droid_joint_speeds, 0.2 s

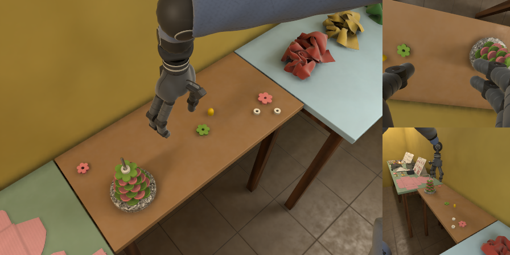R joints 11 127 -17 114 -67 33 57, 487 -687 227, 3 6 -100, 58 81 6, 90, tips 0 -62 177, 15 51 178, -15 51 178. Torso joints 546. Base. Camera 378 -192 893, 8 -57 -82, -99 -13 0

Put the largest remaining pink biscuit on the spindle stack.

[0.36, 0.00, -0.62, -0.03, 0.09, -0.09, -0.34, 0.53, 0.000, 0.027, 0.000, 0.000, -0.037, 0.000, 0.000, -0.035, 0.000, -0.001, 0.000, 0.000, 0.00]
